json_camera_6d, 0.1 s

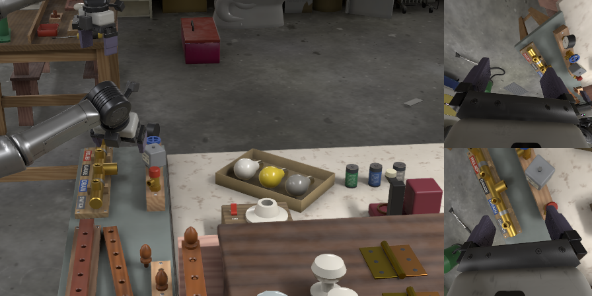R -239 -16 1751, 3 46 88, 99 14 -10, 94. L -343 -282 2054, 0 91 41, 74 28 -61, 94. Base. Camera 927, 0 -90 -44
{"right": {"position": [-0.239, -0.016, 1.751], "rotation": [0.168, -0.875, 0.454, 0.985, 0.137, -0.102], "gripper": 0.094}, "left": {"position": [-0.343, -0.282, 2.054], "rotation": [0.674, -0.305, 0.673, 0.739, 0.281, -0.612], "gripper": 0.094}, "base": [0.000, 0.000, 0.000]}

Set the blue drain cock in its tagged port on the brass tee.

{"right": {"position": [-0.223, -0.036, 1.790], "rotation": [-0.037, -0.859, 0.511, 0.999, -0.017, 0.043], "gripper": 0.094}, "left": {"position": [-0.343, -0.282, 2.054], "rotation": [0.673, -0.304, 0.674, 0.739, 0.281, -0.612], "gripper": 0.094}, "base": [0.000, 0.000, 0.000]}
